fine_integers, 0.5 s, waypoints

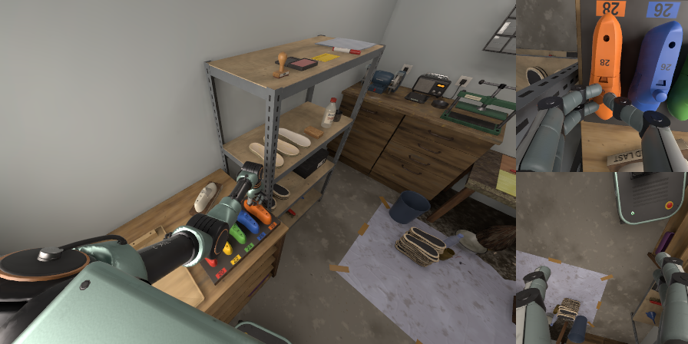R 181 -281 937, 1 -10 -100, 15 98 -10, 126, tips 0 -75 146, 12 74 147, -12 74 147. L 611 215 935, 8 -4 -100, -89 44 -9, 2, tips 0 10 144, 12 -8 146, -12 -11 146. Base. Camera 125 27 1681, 65 25 -72, 35 -94 0
18095,-28095,93690,2324,31112,-1520,12610,0,-7489,14558,1152,7367,14673,-1152,7367,14673,61102,21489,93536,-16263,26235,-1162,197,0,957,14361,1151,-833,14576,-1152,-1065,14580,0,0,0

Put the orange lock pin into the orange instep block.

18160,-28068,93691,2324,31113,-1546,12610,0,-7487,14560,1151,7360,14675,-1152,7360,14675,60817,21555,91400,-16304,26300,-1125,0,0,233,14089,1151,-312,14363,-1151,-320,14302,-5,-2,0
